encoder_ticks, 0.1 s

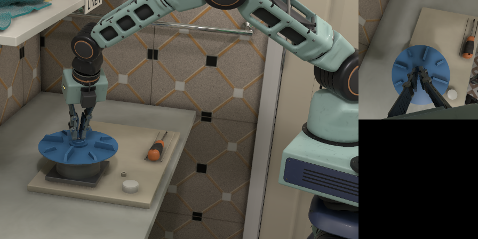R joints -50 53 -41 87 18 39 52, 624 163 136, 29 -24 -93, -64 -77 0, 8. Torso joints 424. Base. Camera -207 1276 752, 41 -83 -38, -88 -47 7
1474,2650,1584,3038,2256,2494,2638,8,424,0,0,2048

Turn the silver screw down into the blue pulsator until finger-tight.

1458,2691,1544,2990,2277,2563,2758,0,424,0,0,2048
